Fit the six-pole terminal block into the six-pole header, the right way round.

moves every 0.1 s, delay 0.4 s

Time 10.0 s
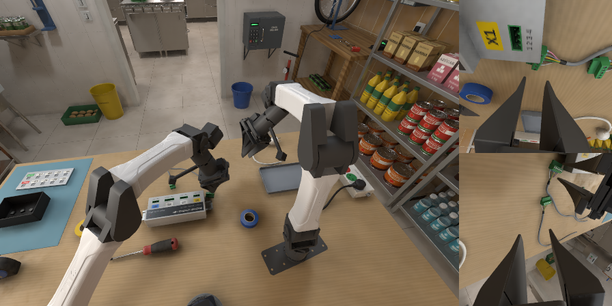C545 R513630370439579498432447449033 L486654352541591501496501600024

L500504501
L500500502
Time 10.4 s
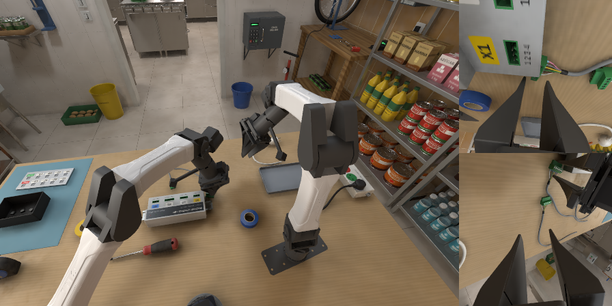C545 R513630370439579498432447449033 L486659352540592500497502600024

hold
hold
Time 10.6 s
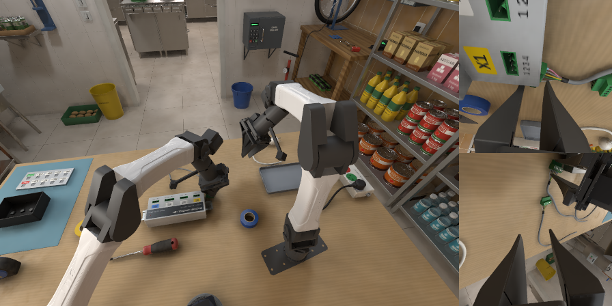C545 R513630370439579498432447449033 L486660352540591500497502600024

hold
L500500503502500500497
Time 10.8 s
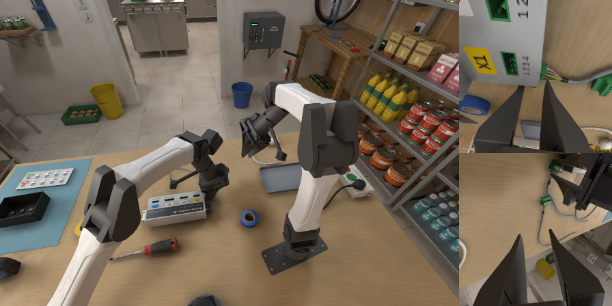C545 R513630370439579498432447449033 L486660352540591500497501600024

hold
hold
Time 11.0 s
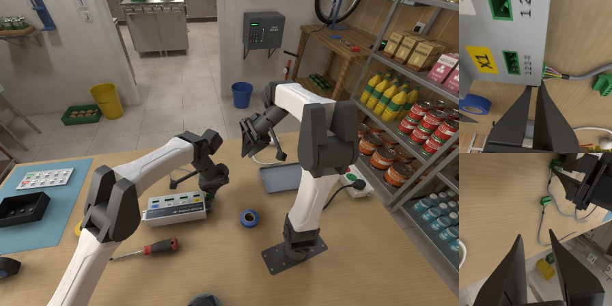C545 R513630370439579498432447449033 L486660351541591500497502600009

L502502501501500500500
L506503499500499501500
L509502500
L513502500501498501500
L516503499501497501500
L517504498500497501500
